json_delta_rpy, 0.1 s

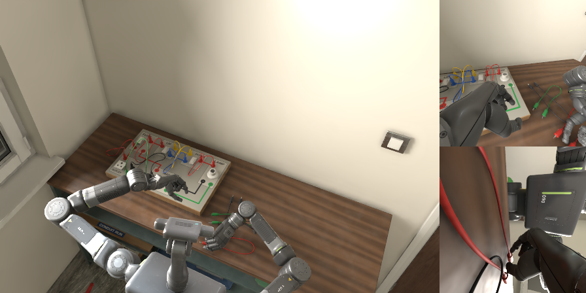R 362 55 851, -23 73 -64, -97 -22 10, 10, tips 11 29 124, 15 66 125, 6 44 75, -10 40 66, -22 39 60. L 456 219 968, -1 -64 -77, -100 1 0, 18, tips 15 -24 124, 15 -69 125, 6 -43 75, -10 -41 66, -21 -39 59. Base. Camera -386 -350 2364, 61 29 -74, 45 -89 2

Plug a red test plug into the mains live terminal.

{"right": {"grip": 0.04}, "left": {"grip": 0.18}}
